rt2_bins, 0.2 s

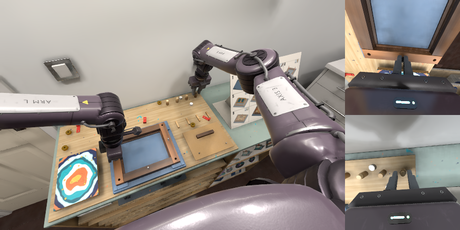R 672 -378 51, 14 0 -99, 1 -100 0, 26. L 428 109 67, 0 22 -97, -100 -2 -1, 5. Base. Camera 129 -28 632, 58 -22 -78, -35 -94 0

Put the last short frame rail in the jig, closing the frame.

0 128 128 128 128 128 128 196 128 128 128 128 128 128 255 128 128 128
